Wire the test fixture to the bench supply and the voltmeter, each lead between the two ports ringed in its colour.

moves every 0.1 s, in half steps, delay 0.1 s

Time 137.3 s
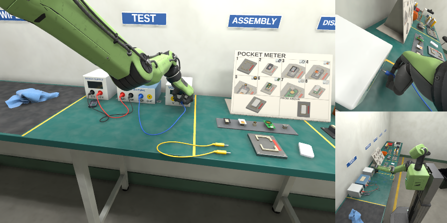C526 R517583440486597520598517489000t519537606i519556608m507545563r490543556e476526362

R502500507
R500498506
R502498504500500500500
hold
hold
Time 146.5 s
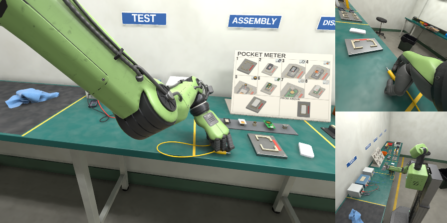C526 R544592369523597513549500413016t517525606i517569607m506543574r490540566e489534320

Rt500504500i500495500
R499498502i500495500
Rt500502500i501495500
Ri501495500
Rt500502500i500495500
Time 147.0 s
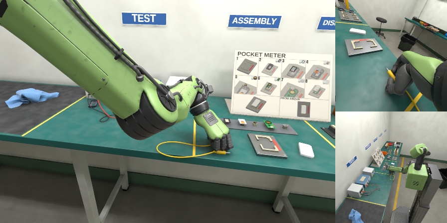C526 R544591369523596513549500413008t517530606i518563608m506543574r490540566e489534320

Rt500503500i500495500
Rt500501500i500499499
R500500500499502502500t501508496i502492495m500500499r500500499
R500500500498514503500t502516491i503484489m500500497r500500497
R502500501496524507500t503522487i504480486
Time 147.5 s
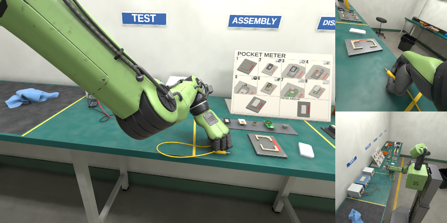C526 R544591369523597512549500413003t517533606i519558607m506543574r490540566e489534320

R501500503494518506500t503520488m500500497r500500497
R500498500494506506500t503522487i503479487m500500497r500500497
R499496497t503522485m500500497
R501492498i504479486m500500497r500500497
R500484500498500499500t503523484m500500497
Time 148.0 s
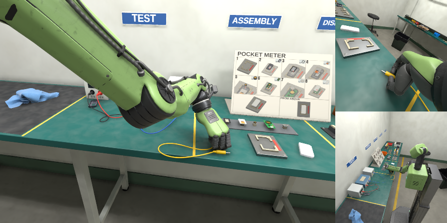C526 R544591369520598506539498408000t518535607i519556608m506543569r490541561e489532327

R502472501498498499500i505479484m500500497r500501497
R506462502497490498500
R510458499494480498500t503521484i505479483m500500497r500501498
R514460497492468502500
R515466495489460502500m500501498r500501499
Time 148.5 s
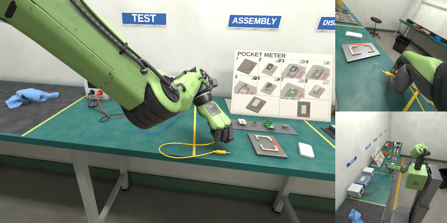C526 R545584369520598505545495411000t517536606i518556608m506543565r490542557e491531324

R511478498489460502500
R507488497490464501500
R502496497492472502500
R502498497494482501500
R500500500497492501500
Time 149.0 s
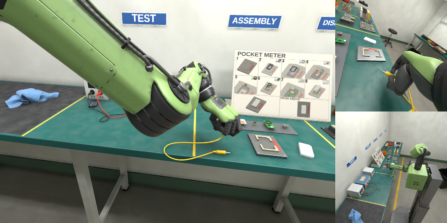C526 R548579368517598502572489431000t517536606i519556608m506544563r490543556e495529315

hold
hold
B500500503
B500500514
R500500500 B500500530
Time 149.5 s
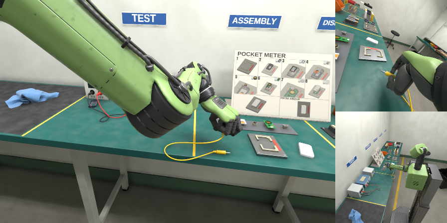C526 R547579369517599501573488433000t518536606i519556608m506544563r490543556e495529315

R499500502 B500500546
R498500503 B500500559
R498498503500498500500 B500500568
B500500574
B500500576
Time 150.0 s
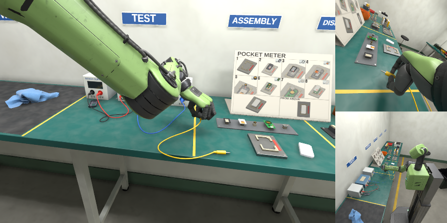C526 R528579401516599505586489451000t518536606i519556608m506544563r490543556e488530337

B500500574
B500500568
B500500559
B500500547
B500500533
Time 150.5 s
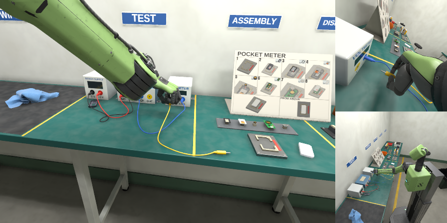C526 R502579428515599508595488471000t518536606i519556608m506544563r490543556e478529356

R502500499 B500500517
hold
R502502499500502500500
hold
hold
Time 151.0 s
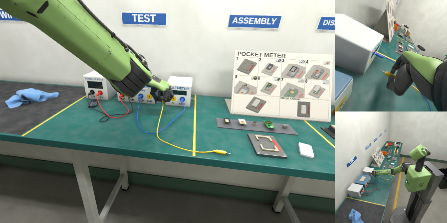C526 R497579433514599509596488474000t518536606i519556608m506544563r490543556e475529361

hold
R508498498503496496500
R518498495503492494500
R528502493505488493500
R533508493507486492500
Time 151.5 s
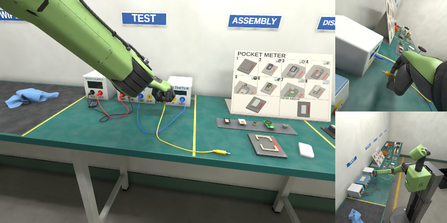C526 R499579432517598511596486478000t518536606i519556608m506544563r490543556e476529359

R532516496508486493500
R528518500505486497500
R517516506
R507510508503496501500
R499506507
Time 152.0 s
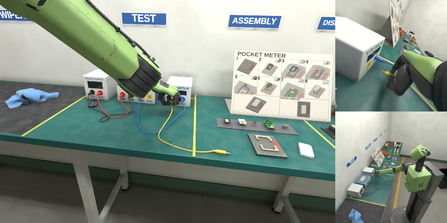C526 R506583432518597517598484487000t518536606i519556608m506544563r490543556e481527355

hold
R500500500
hold
hold
R500498504500500500500
R501498511
